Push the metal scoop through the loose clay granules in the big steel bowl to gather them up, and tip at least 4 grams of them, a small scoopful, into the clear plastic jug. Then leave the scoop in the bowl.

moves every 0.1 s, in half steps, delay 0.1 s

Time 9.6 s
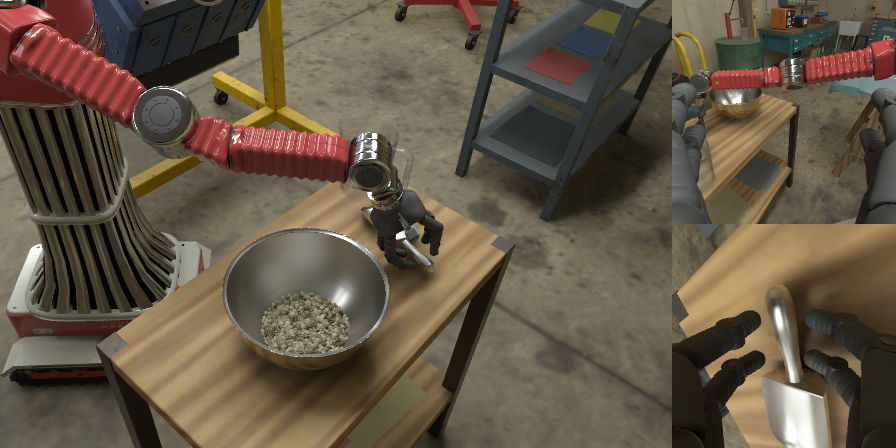C544 R549698440546589505418545465033t518475646i518524647m482524647r482476647e441637450 L470603563482507402402500518126t518574647i518426647m482426647r482574647e424655638

R501512509
hold
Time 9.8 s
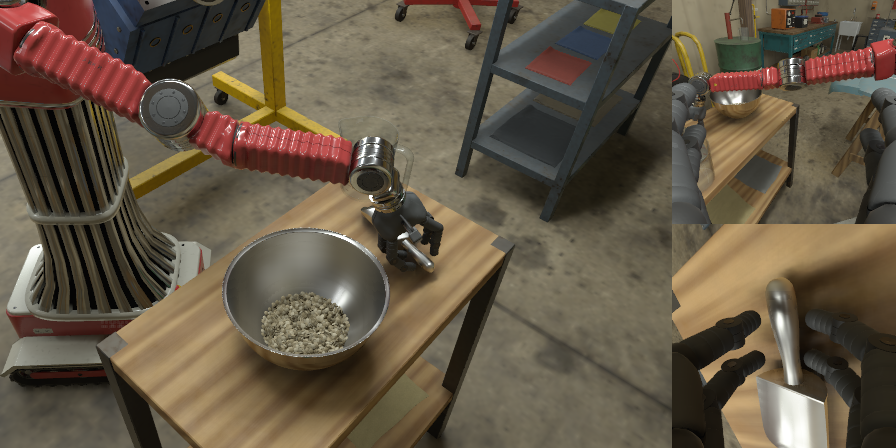C544 R549699441546589506419544462033t518475646i518524647m482524647r482476647e441637452 L471603563482507402402500518126t518574647i518426647m482426647r482574647e424655638

hold
R498496501
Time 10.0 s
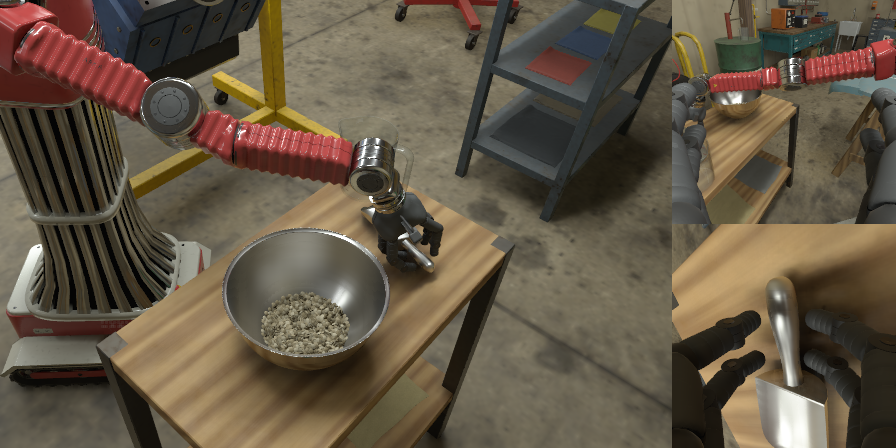C544 R549700441546589506419544462033t518475646i518524647m482524647r482476647e442637453 L470603563482507402402500518126t518574647i518426647m482426647r482574647e424655638

R497498499502498499500t500501500i500498500m500498500r500502500
R496498498504488495500t500504500i500495500m500495500r500505500
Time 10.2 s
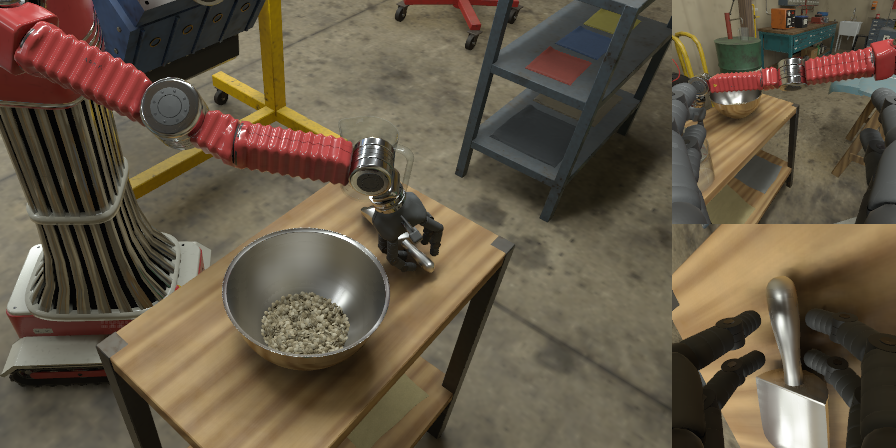C544 R549700441546589506419544462033t518476646i518524647m482524647r482476647e442637453 L470603563482507402402500518126t518574647i518426647m482426647r482574647e424655638

R496498498507482491500t500504500
R496496498505486493500t500501500i500498500m500498500r500502500
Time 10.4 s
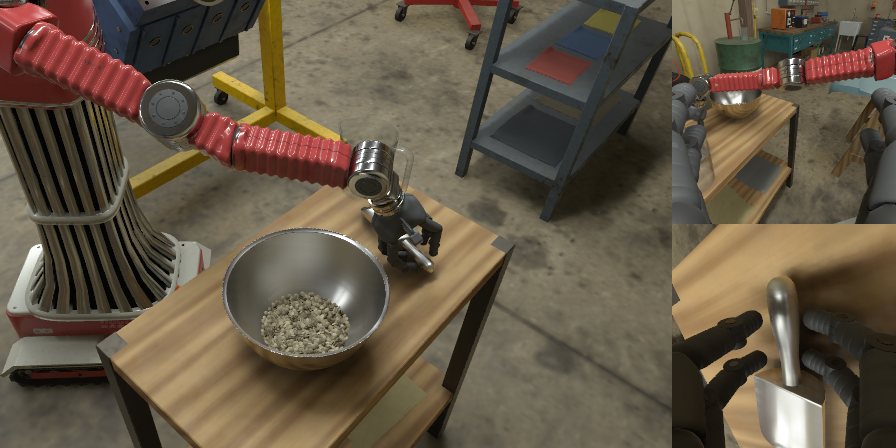C544 R549700441548587511423548458026t518479646i518521647m482521647r482479647e441638451 L470603563482507402402500518126t518574647i518426647m482426647r482574647e424655638

Rt500507498i500489497m500489497r500511497
Rt500501500i500499500m500499500r500501500
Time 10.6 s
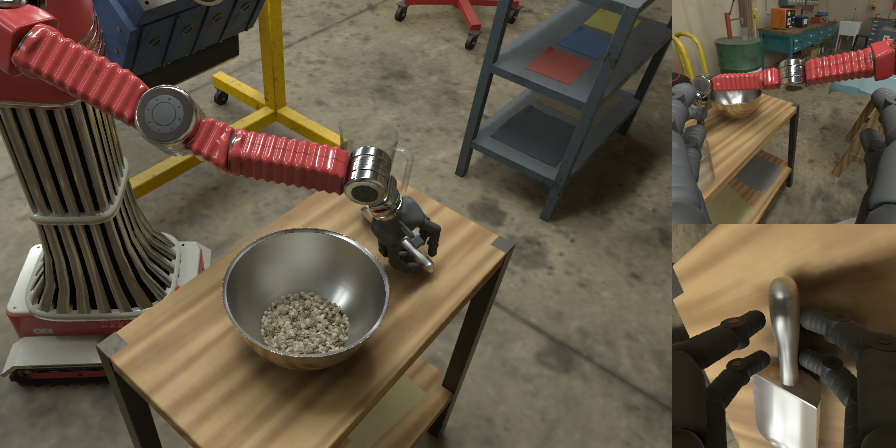C544 R549700441549586513425549456023t518480646i518519646m482519646r482481646e440638450 L470603563482507402402500518126t518574647i518426647m482426647r482574647e424655638

R498498501t500504499i500493498m500493498r500506498
Rt500515494i500479490m500479491r500520491
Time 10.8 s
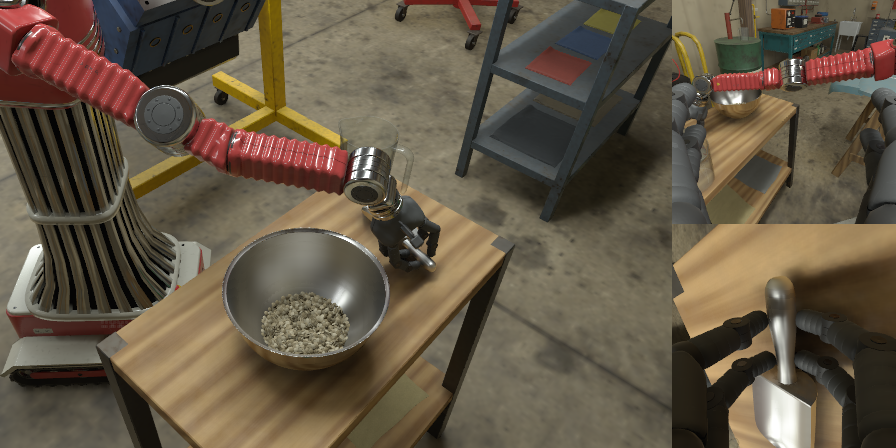C544 R549700441549586513425549456020t518481646i518517646m482516646r482484646e440638450 L470603563482507402402500518126t518574647i518426647m482426647r482574647e424655638

Rt500528486i500462477m500462477r500537477
Rt500533480i500456469m500457469r500542470
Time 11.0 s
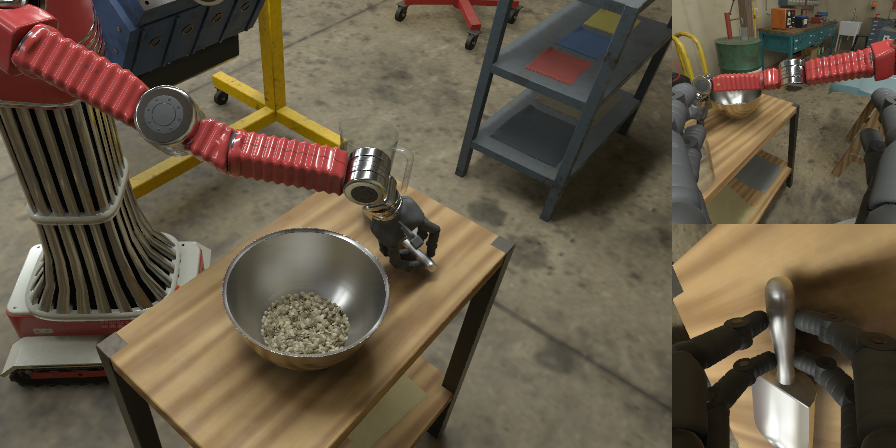C544 R549700441549586513425549456016t518483645i518515645m482513645r482487644e440638450 L470603563482507402402500518126t518574647i518426647m482426647r482574647e424655638

hold
Rm500459470
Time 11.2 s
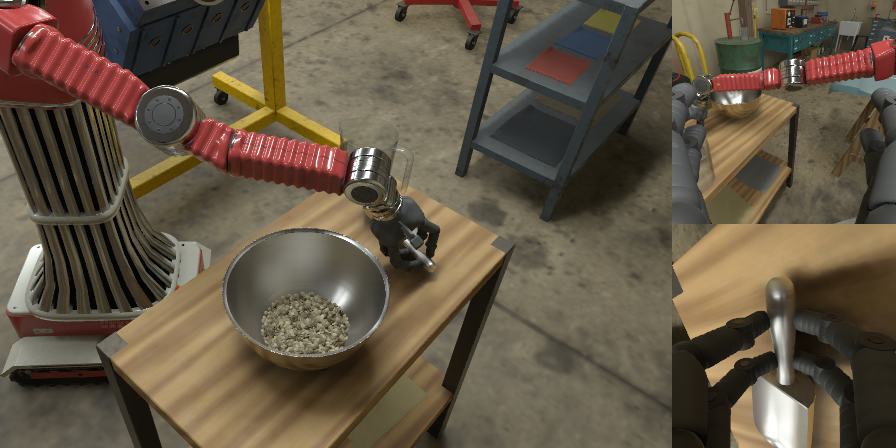C544 R549700441549586513425549456013t518485644i518514645m482512644r482488644e440638450 L470603563482507402402500518126t518574647i518426647m482426647r482574647e424655638

Rt500530482
Ri500457469
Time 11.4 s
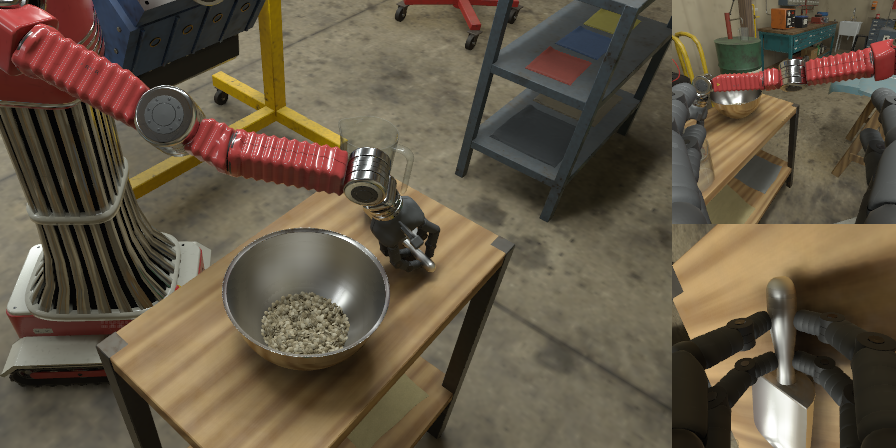C544 R549700441549586513425549456013t518485644i518514645m482513644r482488644e440638450 L470603563482507402402500518126t518574647i518426647m482426647r482574647e424655638

hold
hold
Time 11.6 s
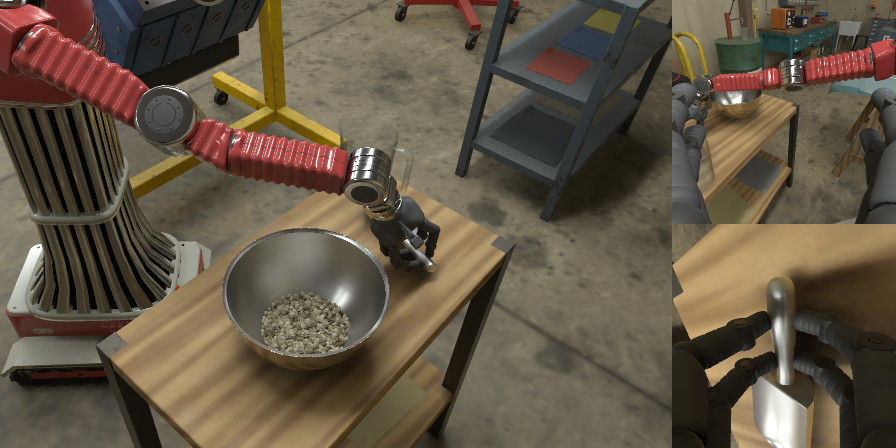C544 R549700441549586513425549456013t518485644i518514645m482513644r482488644e440638450 L470603563482507402402500518126t518574647i518426647m482426647r482574647e424655638

hold
hold
R496496500
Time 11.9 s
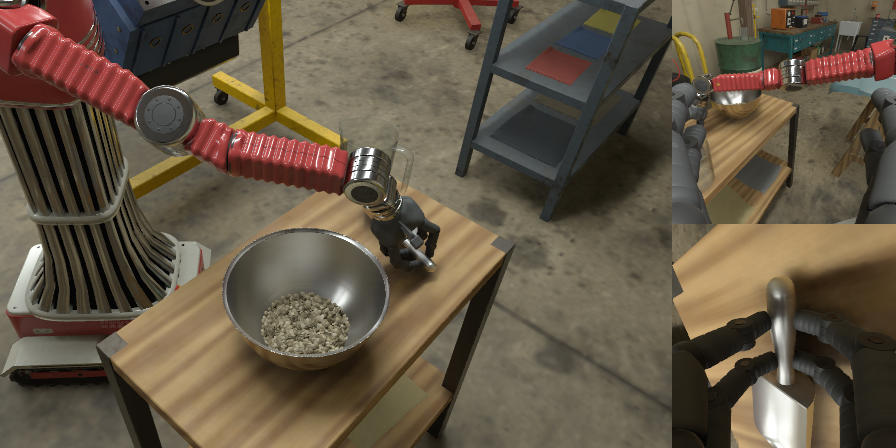C544 R549700441549586513425549456013t518485644i518514645m482513644r482488644e440638450 L470603563482507402402500518126t518574647i518426647m482426647r482574647e424655638

hold
hold
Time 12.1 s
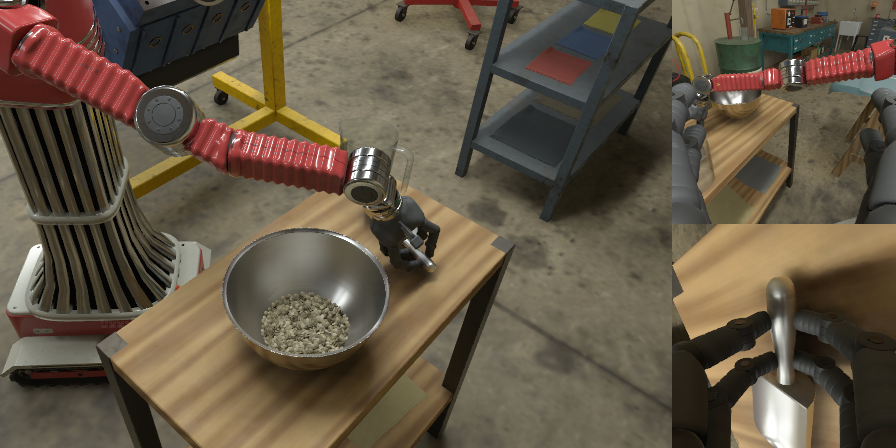C544 R548700441549586513425549456013t518485644i518514645m482513644r482488644e439639449 L470603563482507402402500518126t518574647i518426647m482426647r482574647e424655638

hold
R496474498499498498500
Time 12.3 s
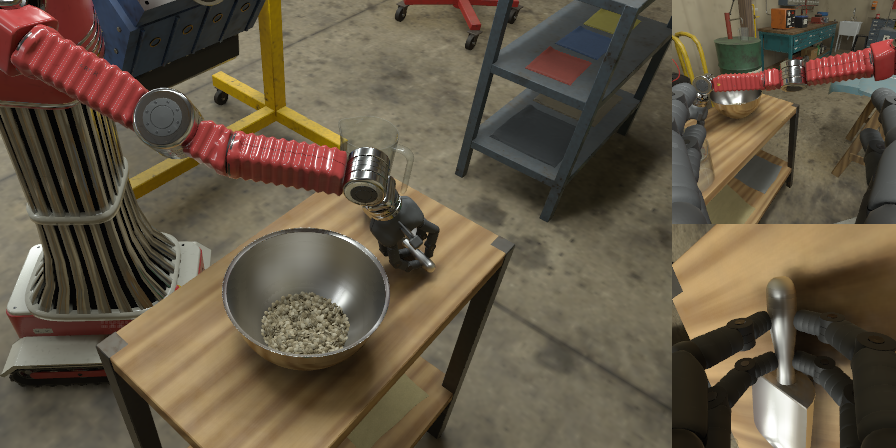C544 R548700441549586513425549456013t518485644i518514645m482513644r482488644e439639449 L470603563482507402402500518126t518574647i518426647m482426647r482574647e424655638

R497450495
R495426491499498498500
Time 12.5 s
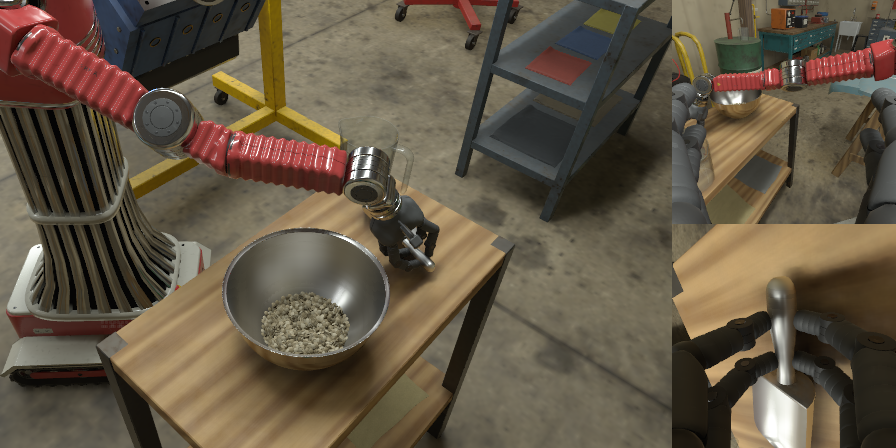C544 R548699441549586513425549456013t518485644i518514645m482513644r482488644e439639448 L471603564482507402402500518126t518574647i518426647m482426647r482574647e424655638

R492410491498498497500
R490400483496496493500
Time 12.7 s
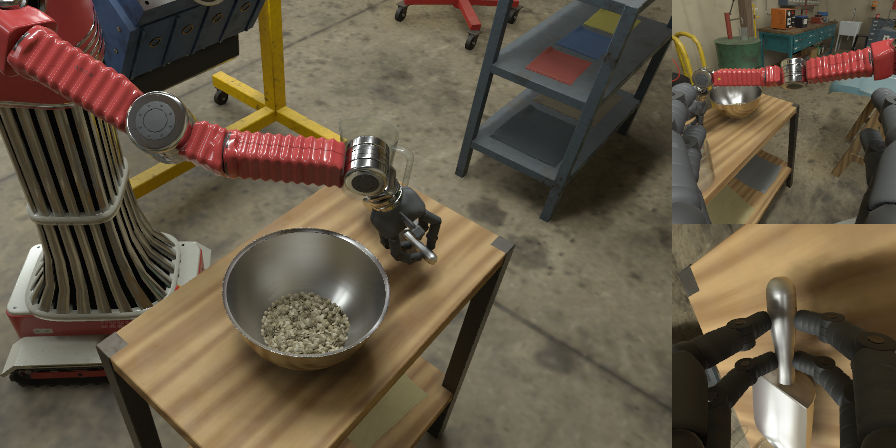C544 R548689440550586513426550455013t518485644i518514645m482513644r482488644e436637442 L470603563482507402402500518126t518574647i518426647m482426647r482574647e424655638

R486398471494492490500e478488455
R479402457491488484500
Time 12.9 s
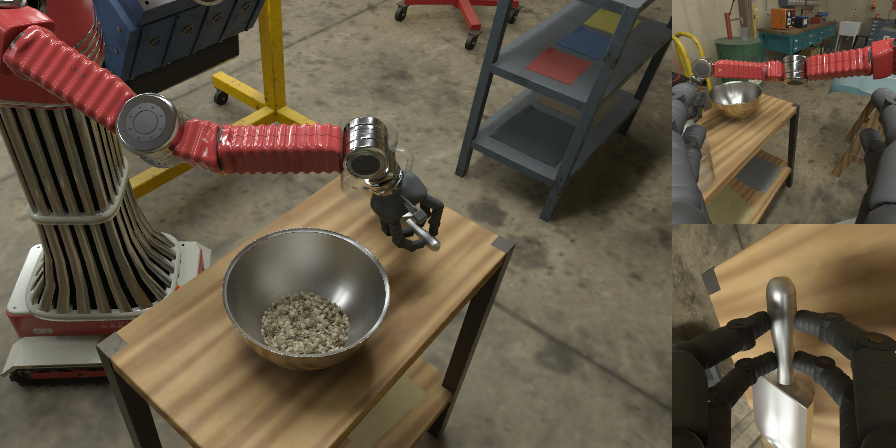C544 R547679437552585512428551453013t518485644i518514645m482513644r482488644e434636437 L470603563482507402402500518126t518574647i518426647m482426647r482574647e424655637

R473406442487486478500
R470412432483484475500
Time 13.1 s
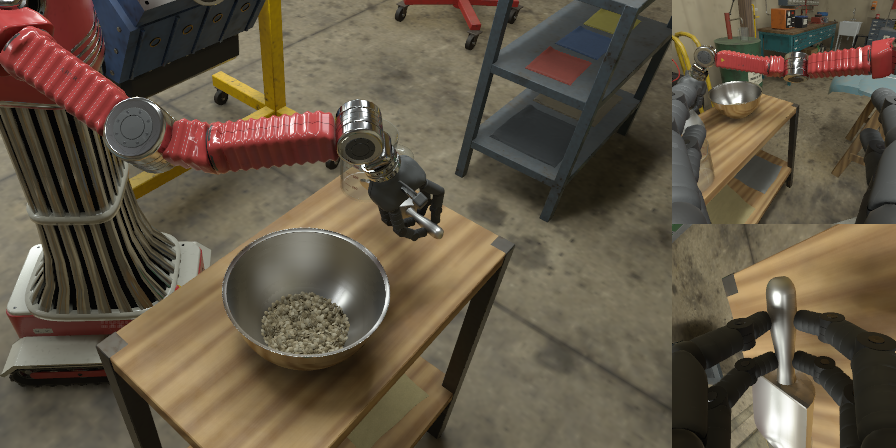C544 R545669433557582511434553447013t518485644i518514645m482513644r482488644e429635430 L471603564482507402402500518126t518574647i518426647m482426647r482574647e424655638

R467414427482482473500
R465414425480482474500
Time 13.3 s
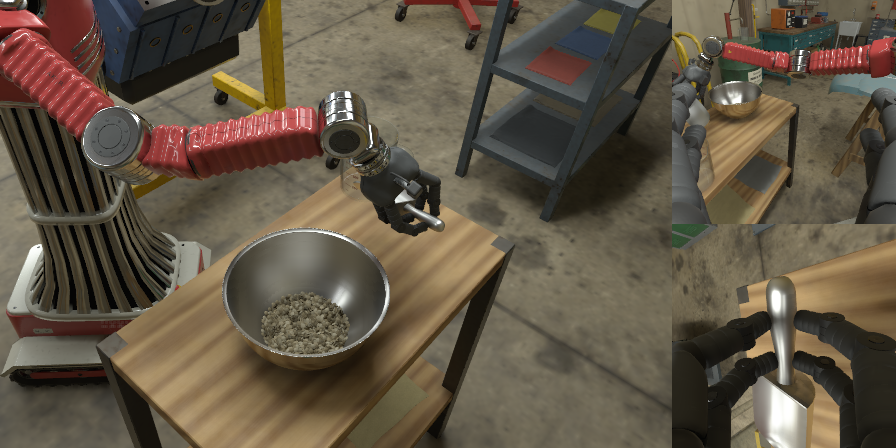C544 R542660425564577509442555440013t518485644i518514645m482513644r482488644e423634423 L470603563482507402402500518126t518574647i518426647m482426647r482574647e424655637

R462420423479484473500
R458420420478486471500
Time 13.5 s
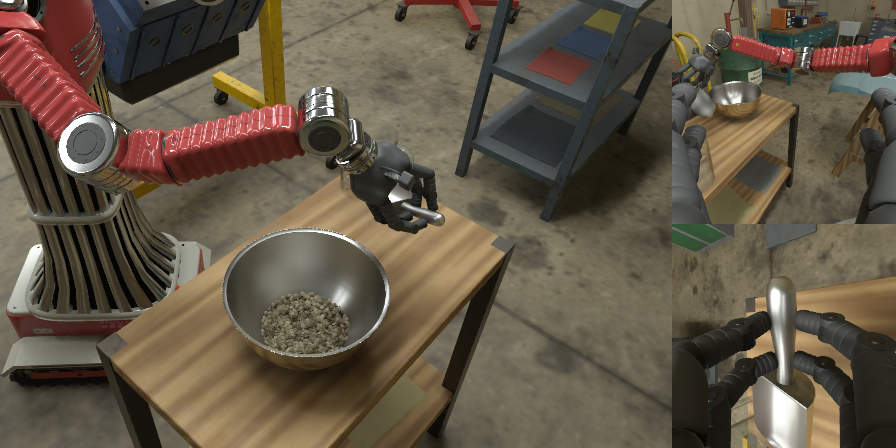C544 R539652417570571508451555432013t518485644i518514645m482513644r482488644e417633417 L471603563482507402402500518126t518574647i518426647m482426647r482574647e424655637

R455426420477486472500
R456434421475486473500t500529483m500458469
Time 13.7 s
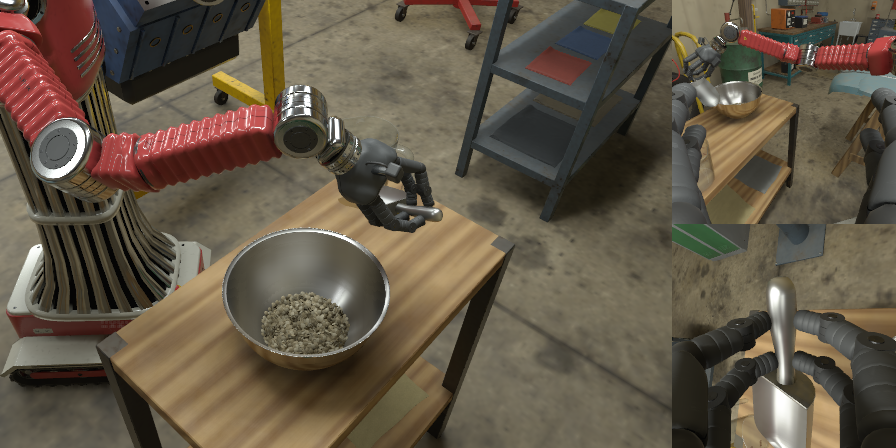C544 R536646411575565506459555427013t518485644i518514645m482513644r482488644e413632414 L471603563482507402402500518126t518574647i518426647m482426647r482574647e424655637

R458442420475486473500
R457458426474488476500
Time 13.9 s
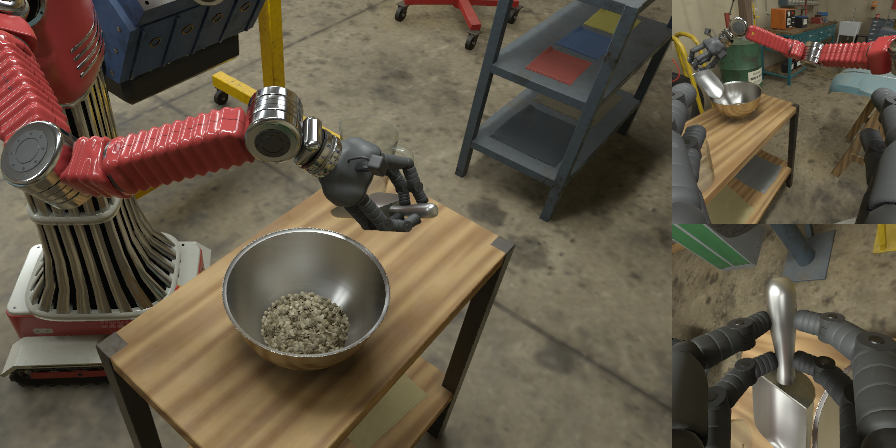C544 R530637400583556504470550419013t518485644i518514645m482513644r482488644e403630407 L470603563482507402402500518126t518574647i518426647m482426647r482574647e424655637

R458472427472488477500
R457486435471488478500
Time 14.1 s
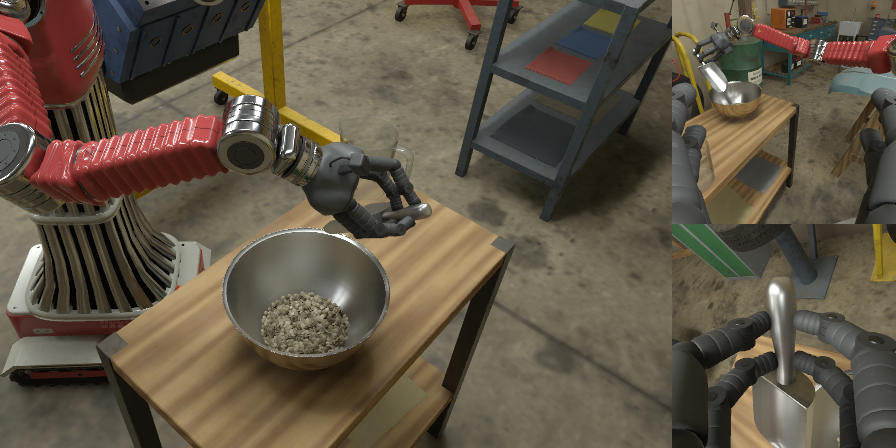C544 R526633393587549503478544413013t518485644i518514645m482513644r482488644e396628403 L471603563482507402402500518126t518574647i518426647m482426647r482574647e424655637

R462496443473490481500
R469500455478492485500
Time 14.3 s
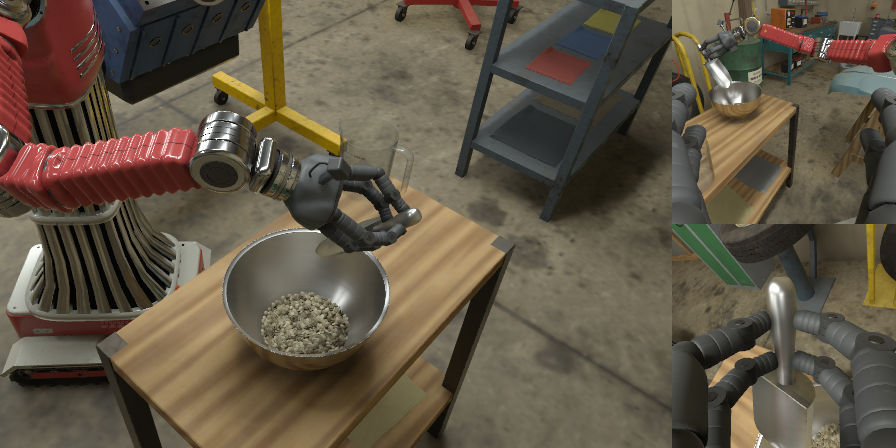C544 R523632387590544502483538409013t518485644i518514645m482512644r482488644e392627401 L470603563482507402402500518126t518574647i518426647m482426647r482574647e424655637

R479500468482494490500
R488498484
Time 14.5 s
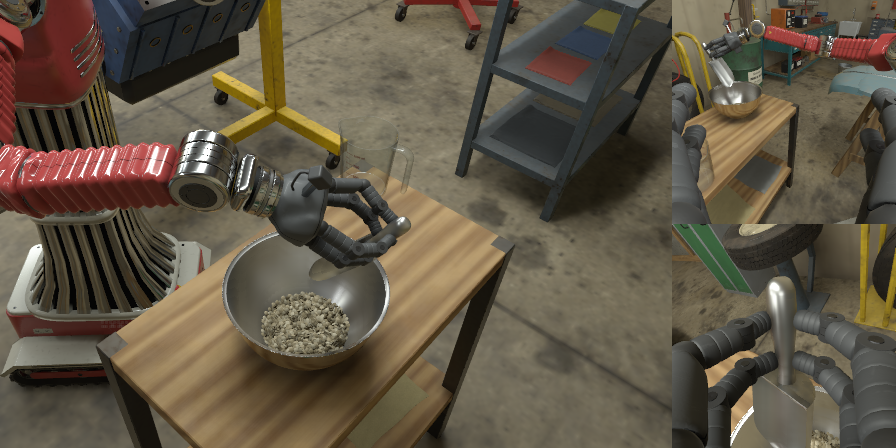C544 R520633382592539501488531406013t518485644i518514645m482512644r482488644e387625399 L470603563482507402402500518126t518574647i518426647m482426647r482574647e424655637

hold
R498498501
